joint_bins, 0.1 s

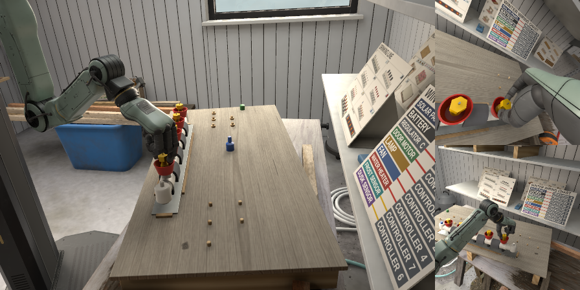R joints 42 -4 127 -2 -85 3, 418 -283 852, 1 0 -100, 71 -70 1, 14, tips 22 33 148, 20 78 150, 8 54 83, -14 50 75. Torso joints 620. Base. Camera 396 -1098 1264, 19 88 -44, 97 -24 -7

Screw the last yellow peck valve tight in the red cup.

128 128 128 128 128 128 31 123 129 128 133 126 128 128 128 128 128 128 128 128 128 128 128
